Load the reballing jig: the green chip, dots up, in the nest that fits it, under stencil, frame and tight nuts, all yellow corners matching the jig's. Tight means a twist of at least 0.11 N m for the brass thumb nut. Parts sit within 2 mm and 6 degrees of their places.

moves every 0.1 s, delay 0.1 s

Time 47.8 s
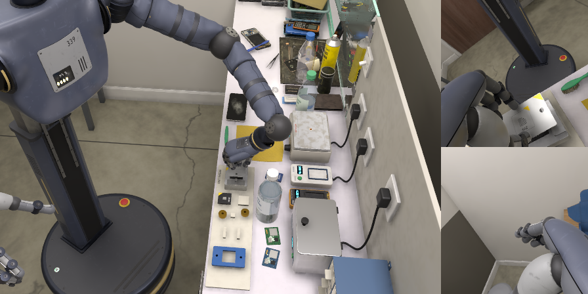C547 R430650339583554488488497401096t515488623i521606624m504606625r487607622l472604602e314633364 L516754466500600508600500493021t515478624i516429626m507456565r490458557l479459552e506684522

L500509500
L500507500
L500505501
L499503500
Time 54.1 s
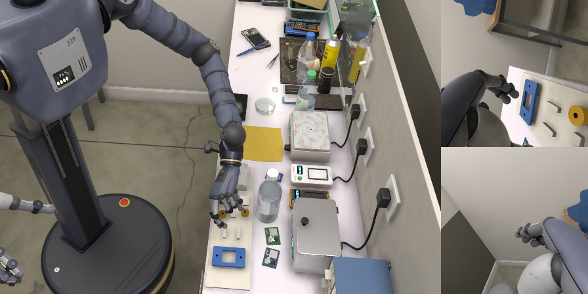C547 R430650339583554488487497401096t515488623i521606624m504606625r487607622l472604602e314633364 L511756418534583457558517579068t515495625i523412626m506412625r490460566l479461560e491702531

L499499460518478525500e507493442
L499499463520478521500
L499502469518481515500
L498505477513485510500
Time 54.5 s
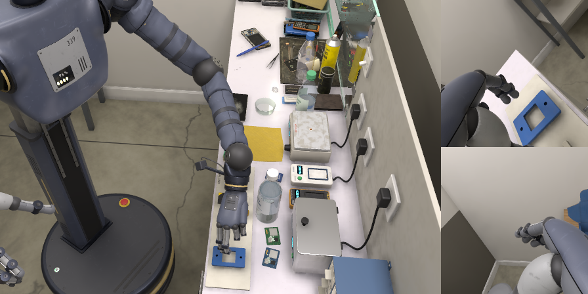C547 R430650339583554488487497401096t515488623i521606624m504606625r487607622l472604602e314633364 L509756402509599487523511597068t515495625i523412626m506412625r490460566l479461560e493700507

L498504489507491505500
hold
L500500501
hold
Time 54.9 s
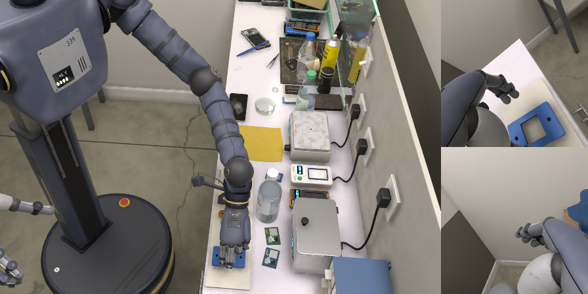C547 R430650339583554488488497401096t515488623i521606624m504606625r487607622l472604602e314633364 L508758396500600500508500600068t515495625i523412626m506412625r490460566l479461560e492698496

L501501500
L502508501
L503515502500499500500
L502519503
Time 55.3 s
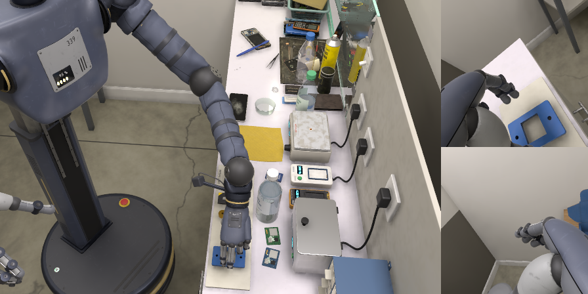C547 R430650339583554488488497401096t515488623i521606624m504606625r487607622l472604602e314633364 L509759396500600500508500600068t515495625i523412626m506412625r490460566l479461560e492699495

L501520502
L500517500
L500511499
L500507500
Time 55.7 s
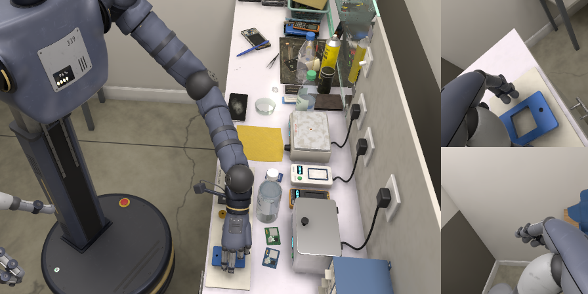C547 R430650339583554488488497401096t515488623i521606624m504606625r487607622l472604602e314633364 L510767397500600500508500600068t515495625i523412626m506412625r490460566l479461560e489701494

L500505501
hold
hold
hold
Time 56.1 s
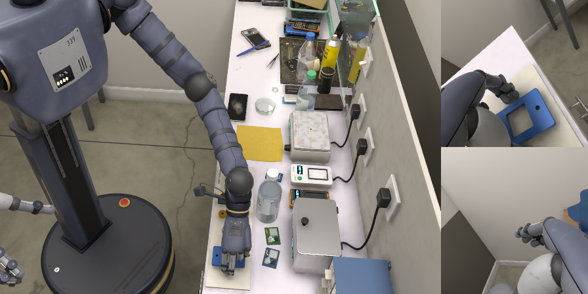C547 R430650339583554488488497401096t515488623i521606624m504606625r487607622l472604602e314633364 L510769397500600500508500600068t515495625i523412626m506412625r490460566l479461560e489701493

Lt500497500i500503500m500504500
L500500500t500489500i500511500m500511500
hold
Lt500497500i500500499m500501500
Lt500494499i500499499m500501499r500500498l500500498
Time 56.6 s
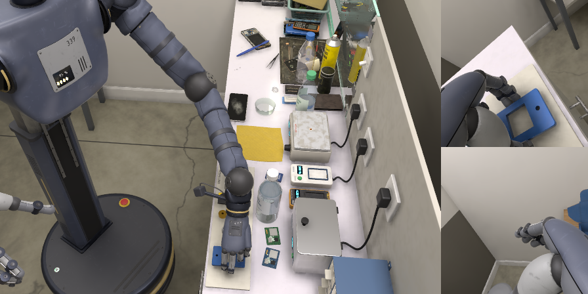C547 R430650339583554488488497401096t515488623i521606624m504606625r487607622l472604602e314633364 L510770397500600500508500600055t515489625i524419626m506419626r490460566l479461560e489701493

Lt501489499i500502500m500504499r500500497
Lt501491499i500504500l500500497
L500498500t500489499i500508500m500509499r500500497
L500495500r500500497l501500498
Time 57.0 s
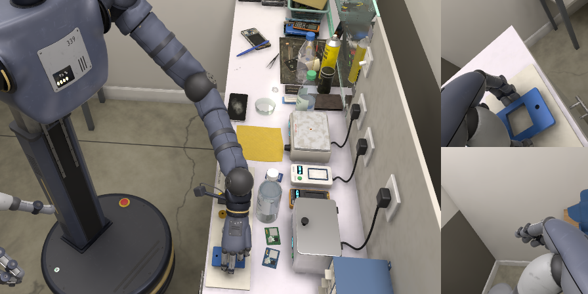C547 R430650339583554488488497401096t515488623i521606624m504606625r487607622l472604602e314633364 L510770397500600500508500600054t515487624i524418625m506418625r490460563l479461557e489701493

L500492500l501499498
L500491500t500488499i499505500m500507499r500500497l500499498
L500490500
L500490500r499499497l500500498
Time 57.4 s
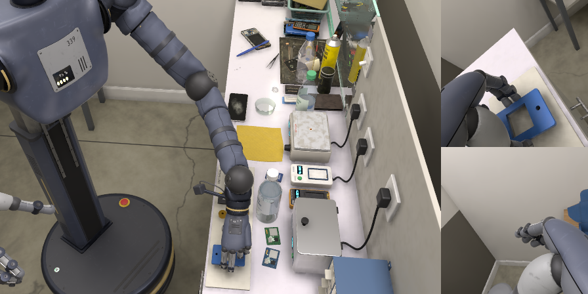C547 R430650339583554488488497401096t515488623i521606624m504606625r487607622l472604602e314633364 L510767397500600500508500600054t515488624i524419626m506419625r491460560l479460554e489701494

L500493500
Ll500499498
L500499500
Lr500499499
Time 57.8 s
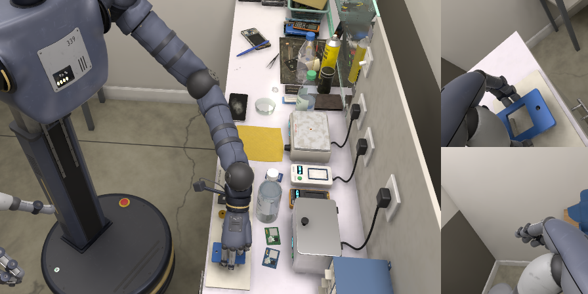C547 R430650339583554488488497401096t515488623i521606624m504606625r487607622l472604602e314633364 L510764397500600500508500600054t515488624i524419626m507419626r490459557l478459552e490700495

L500498500
L500490501
L500481503500499500500r500499499l500499499
L500478509500495500500
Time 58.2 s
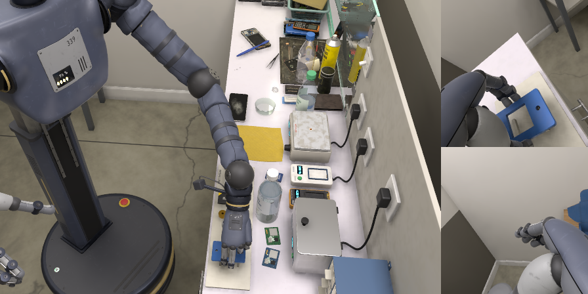C547 R430650339583554488488497401096t515488623i521606624m504606625r487607622l472604602e314633364 L510761397500600500508500600054t515488624i524419626m507419626r490458556l478459552e491700495

L500480517500490500500
L498487530500482500500
L496493542500474501500
L495498551500469501500
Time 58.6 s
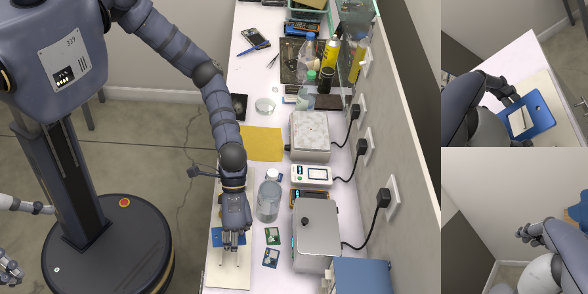C547 R430650339583554488488497401096t515488623i521606624m504606625r487607622l472604602e314633364 L509754407500600500487500599054t515488624i524419626m507419626r490457556l478458551e493701506

L497499553499466501500
L499499554499465500500
L502499553500465500500
L506500553501465501500
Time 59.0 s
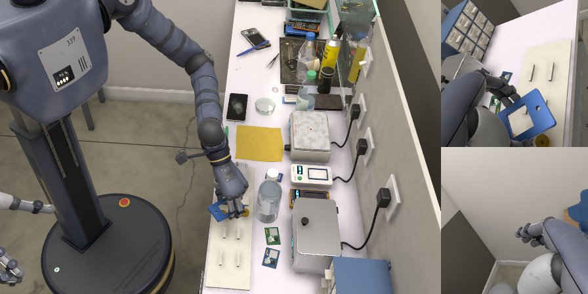C547 R430650339583554488488497401096t515488623i521606624m504606625r487607622l472604602e314633364 L508753429500600498441502581054t515488624i523419626m507419626r490457556l478458551e486708528

L510501553501466501500
L512501552500466500500e483503527
L513500549500468500500
L512500542501472500500
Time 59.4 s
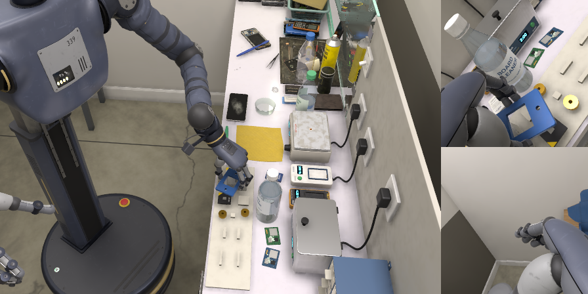C547 R430650339583554488488497401096t515488623i521606624m504606625r487607622l472604602e314633364 L512753452501600497409502542054t515488624i523419626m507419626r490457556l478458551e477710542

L511501535501477500500
L508501526501483500500
L505501518501488501500
L502501509501493501500
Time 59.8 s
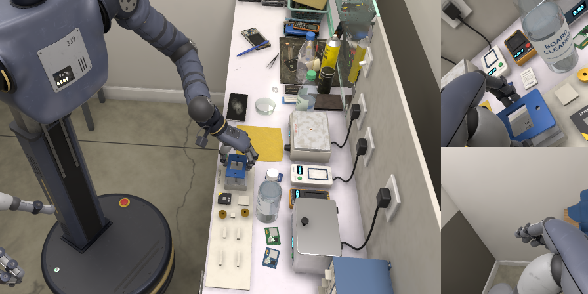C547 R430650339583554488488497401096t515488623i521606624m504606625r487607622l472604602e314633364 L516753465502600497401502512054t515488624i523419626m507419626r490457556l478458551e472711549

hold
hold
L500500500
L500501500
L500506500
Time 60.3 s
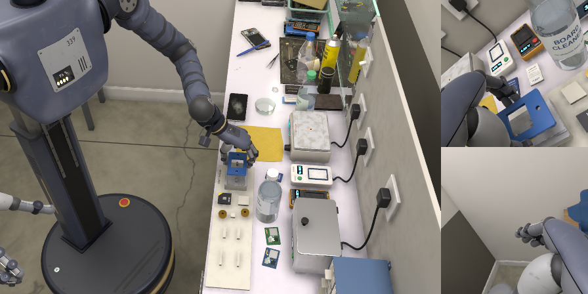C547 R430650339583554488488497401096t515488623i521606624m504606625r487607622l472604602e314633364 L516753467501600498400501508054t515488624i523419626m507419626r490457556l478458551e471711549

L500511499500500499500
L500513499
L500511500
L500508501
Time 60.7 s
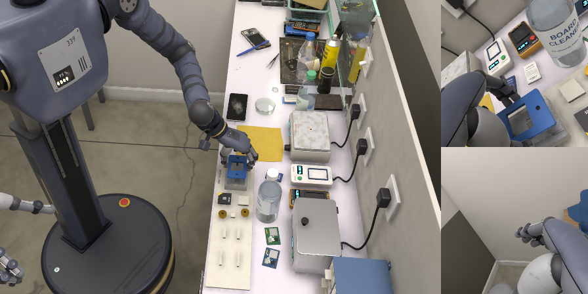C547 R430650339583554488488497401096t515488623i521606624m504606625r487607622l472604602e314633364 L516757467502600498400502508054t515488624i523419626m507419626r490457556l478458551e470712548

L500506500
L500505500
L499504500
L499503500
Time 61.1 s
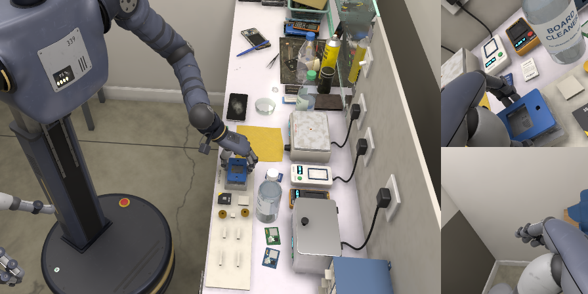C547 R430650339583554488488497401096t515488623i521606624m504606625r487607622l472604602e314633364 L516760467502600498400502508054t515488624i523419626m507419626r490457556l478458551e469713548

L499505500e502498501
L500505500e502499501
L501505500
L500505500
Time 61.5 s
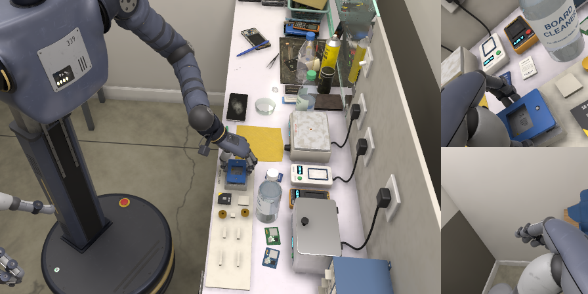C547 R430650339583554488488497401096t515488623i521606624m504606625r487607622l472604602e314633364 L516762467502600498400502508054t515488624i523419626m507419626r490457556l478458551e469712548

L500504500
L500503500t502488499i500505499m499507499
L500503500
hold
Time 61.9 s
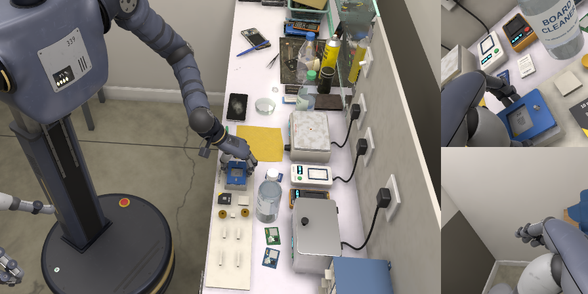C547 R430650339583554488488497401096t515488623i521606624m504606625r487607622l472604602e314633364 L516763467502600498400502508054t515488624i524419626m506419626r490457556l478458551e469713548

hold
Lt501491499i500504500m500505499
Lt500497500i500501500m500502500
Lt500501500i500499500m500499500
Lt500502500i500498500m500498500
Lt500503500i500497500m500496500
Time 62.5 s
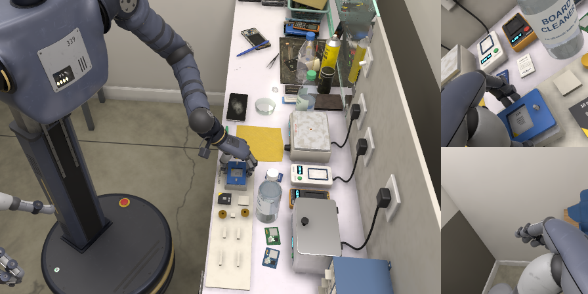C547 R430650339583554488488497401096t515488623i521606624m504606625r487607622l472604602e314633364 L516764467502600498400502508056t515489624i524418625m506419625r490457556l478458551e469713548

Lt500504500i500496500m500496500
Lm500496500
Lm500498500
Lr500501502l500501501
L500497500t500499500r500503503l501502505
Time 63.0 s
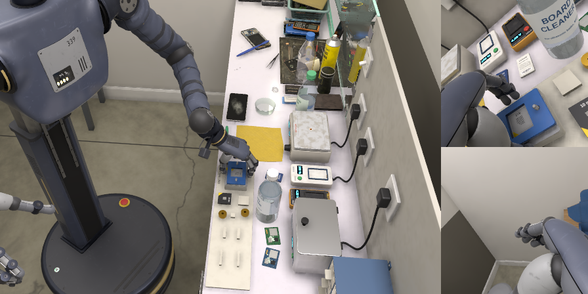C547 R430650339583554488488497401096t515488623i521606624m504606625r487607622l472604602e314633364 L516764467502600498400502508064t515493624i524414625m506414625r490457556l478458551e469713548

L500494500t500499500r500502506l500501503
L501489500r500501504l501502505
L500485500l500500503
L500483501r500500502
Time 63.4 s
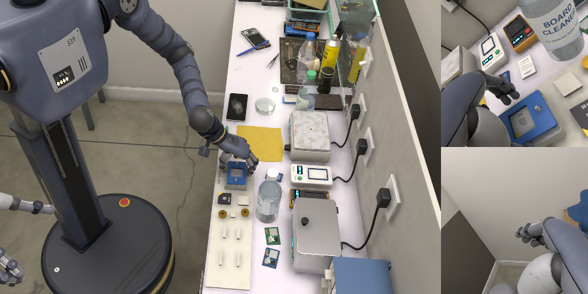C547 R430650339583554488488497401096t515488623i521606624m504606625r487607622l472604602e314633364 L516761467502600498400502508064t515493624i524414625m506414625r490460561l478460555e469713548

L500483500r500500502l500500502
L500489500r500500502
Lr500500502
Lr500500502
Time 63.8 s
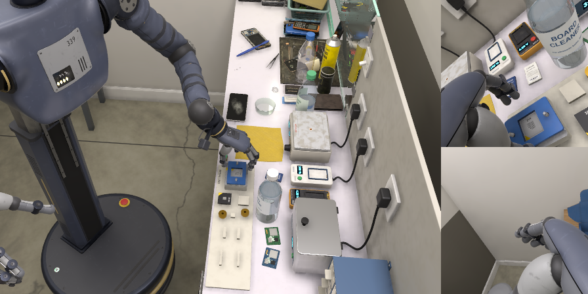C547 R430650339583554488488497401096t515488623i521606624m504606625r487607622l472604602e314633364 L516755467502600498400502508064t515493624i524414625m506414625r490460564l478460558e471712549

Lr500500502l501501501
L500500499500501499500t500496500i500505500m500504500
L496500492500505494500t500488500i500512500m500512500
L492501483501511487500i500512500m500512500
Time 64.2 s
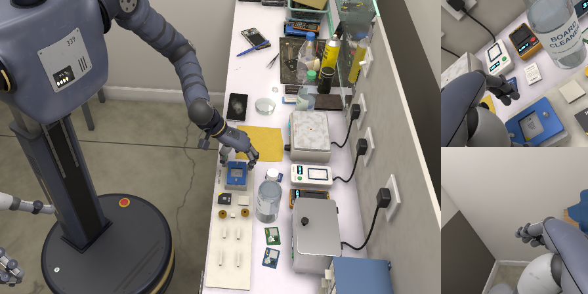C547 R430650339583554488488497401096t515488623i521606624m504606625r487607622l472604602e314633364 L516755466504600498401504509059t515491624i524417625m506416625r490460566l479461560e471712549

L488502473502516479500t500489500i500512500m500512500
L485502466503521474500t500491500i500505500m500505500e496506491
L482502457504527482500t500497500i500505500m500505500e506502487
L483502452506531495500t500497500e517497482
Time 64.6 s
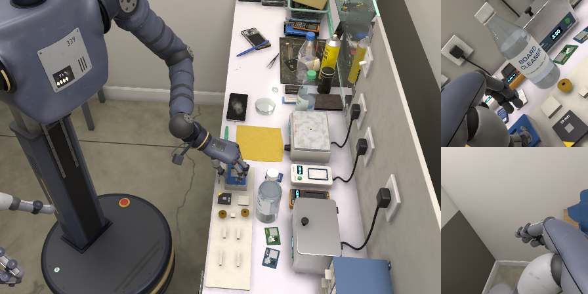C547 R430650339583554488488497401096t515488623i521606624m504606625r487607622l472604602e314633364 L512756453533594497412532536032t515477625i524430625m506429626r490460566l479461560e469714546

L488502455507528512500t500497499m500503499e528491477
L492502462508524523500t500490498i499505499m500505498r500499498l500499498e535485474
L495503471507519524500t500498500i500501500m500501500r500499500l500499500
L496504481505514519500t500495499i500503499m500502499r500500499l500500499
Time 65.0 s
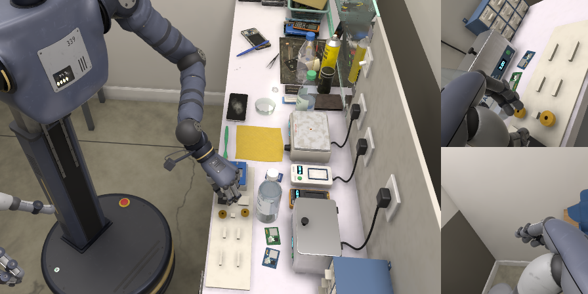C547 R430650339583554488487497401096t515488623i521606624m504606625r487607622l472604602e314633364 L506757435514599498429512570021t515471623i523434625m506434624r490460565l479461559e479711536

L498503491502508511500t500504501i500498501m500498501r500500501l500501501
L499500497
Ll500500501
Li500499500
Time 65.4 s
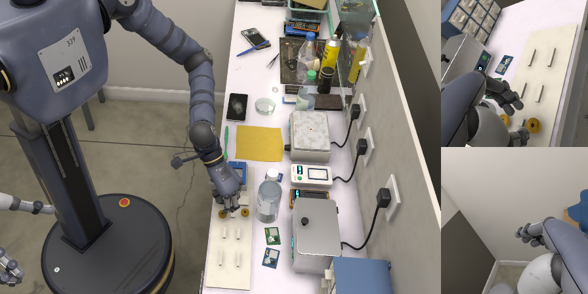C547 R430650339583554488488497401096t515488623i521606624m504606625r487607622l472604602e314633364 L505758432501600500436501577026t515473624i523433626m506433625r490460566l479461559e485708532

L501501500
L500508500
L500515500
L499519501
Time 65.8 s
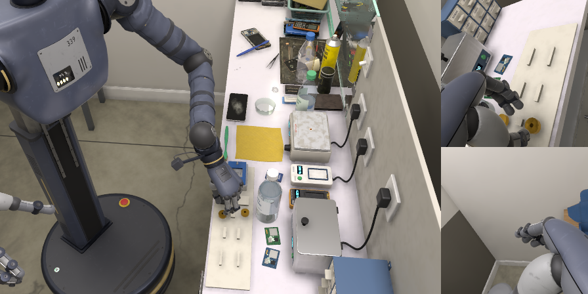C547 R430650339583554488488497401096t515488623i521606624m504606625r487607622l472604602e314633364 L505760432501600500436500577027t515474624i523432626m506433625r490460566l478461560e485708531

L500520500
L500517500
L500512500
L500507500
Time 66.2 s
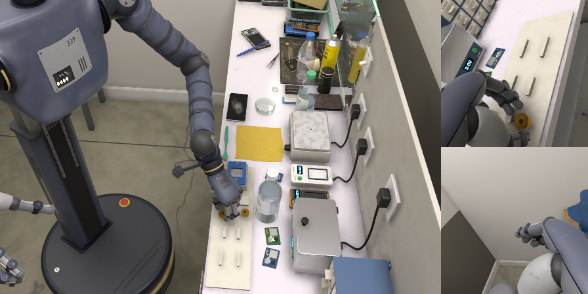C547 R430650339583554488488497401096t515488623i521606624m504606625r487607622l472604602e314633364 L505768432501600500436500577027t515474624i523432626m506433625r490460566l478461560e482710531

L500504500
hold
L500501501
Lm501499500
hold
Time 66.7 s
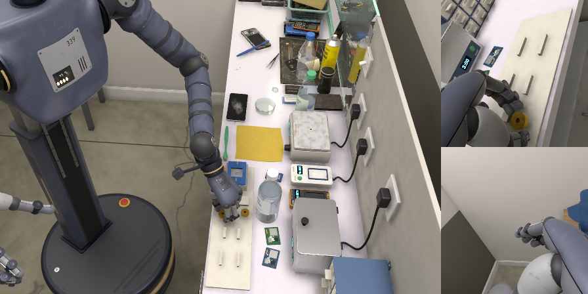C547 R430650339583554488488497401096t515488623i521606624m504606625r487607622l472604602e314633364 L505770432501600500436501577027t515474624i523432626m506432625r490460566l478461560e482711531

Lt500495500i500505500m500504500
Li500506500
Lt500495500i500506500m500505500
Lt499500500i500502500m500505500
Lt500495498i500503498m500501499l500500499
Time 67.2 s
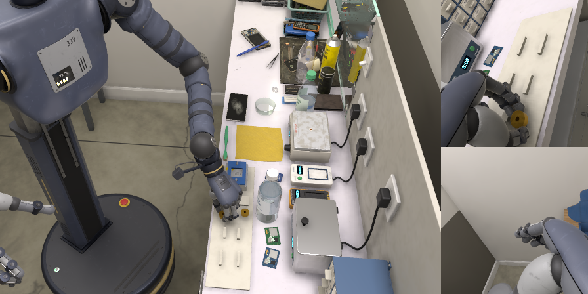C547 R430650339583554488488497401096t515488623i521606624m504606625r487607622l472604602e314633364 L505770432501600500436501577020t515471625i524437626m507436625r490460566l478461560e482711531

Lt501490497i499505498m499502498r500500497l501500497
Lt501489497
L500498500i499505499m500503499r500500497l501499497
L500495500r500500497l501500497
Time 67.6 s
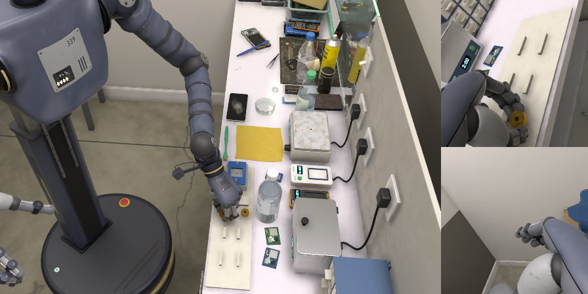C547 R430650339583554488488497401096t515488623i521606624m504606625r487607622l472604602e314633364 L505770432501600500436501577018t515469624i524437625m506436624r490460563l479461557e482711531

L500493500m500504499l500500498
L500491500r500500497l500500498
L500489500
L500489500r500499497l500499498
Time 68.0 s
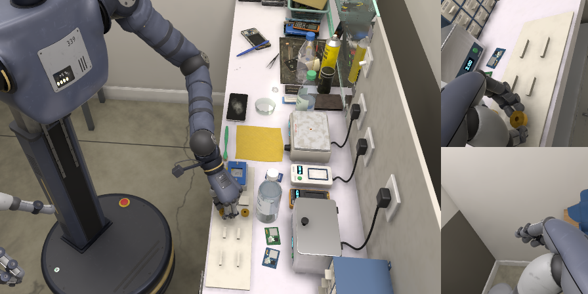C547 R430650339583554488488497401096t515488623i521606624m504606625r487607622l472604602e314633364 L505766432501600500436501577018t515469624i524437625m506436625r490460560l479460554e482710531

L500494500
hold
Lr499499498l500499499
hold
L500498500
L500490500
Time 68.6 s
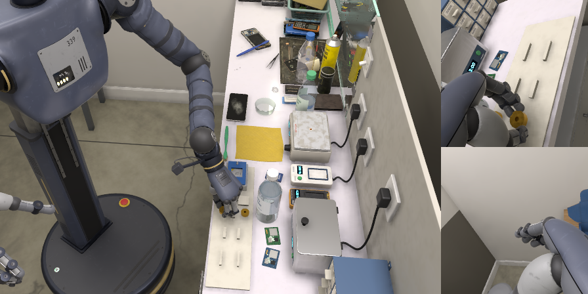C547 R430650339583554488488497401096t515488623i521606624m504606625r487607622l472604602e314633364 L505764432501600500436501577018t515469624i524437625m506436625r490458557l478459552e483710531

L500482502
L501480506500496500500
L503482510500491500500e502496505
L505487517500482500500e497501506
